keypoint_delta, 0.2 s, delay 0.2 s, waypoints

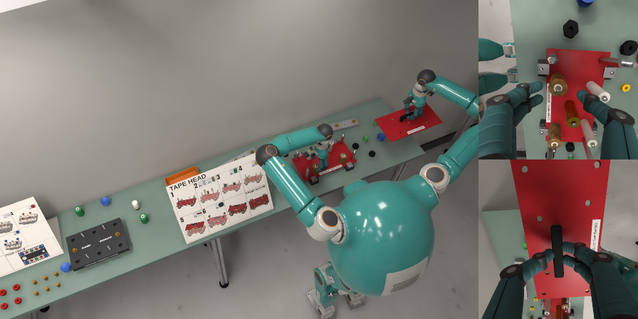R 726 1576 1273, 0 100 0, 38 0 -93, 9, tips 0 -14 145, 12 12 146, -12 12 145. L 294 1676 1080, -2 100 0, -39 -1 92, 52, tips 0 38 146, 12 -32 147, -12 -31 147. Base. Camera 2639, -3 83 55, 100 4 0

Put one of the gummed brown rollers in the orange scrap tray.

R500498500503500491497500508t500538474i500464476m500467478 L500528500507500486493500514t500491500i500508500m500508500 B500500500
